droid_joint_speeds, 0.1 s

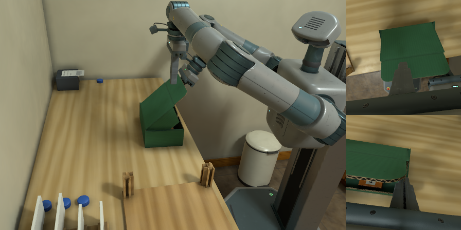R joints 113 45 -103 136 -113 77 -93, 574 -171 105, 59 8 -80, 13 -99 0, 2. L joints 120 9 -90 81 118 -99 81, 568 -34 253, 0 1 -100, 13 -99 -1, 0. Torso joints 522. Base. Camera 662 1001 711, -8 -86 -51, -100 6 7

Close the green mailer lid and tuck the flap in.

[0.00, 0.01, 0.01, 0.03, -0.04, 0.00, 0.05, 0.83, -0.05, 0.07, 0.00, 0.33, -0.03, 0.13, 0.22, 1.00, 0.000, 0.000, 0.000, 0.00]
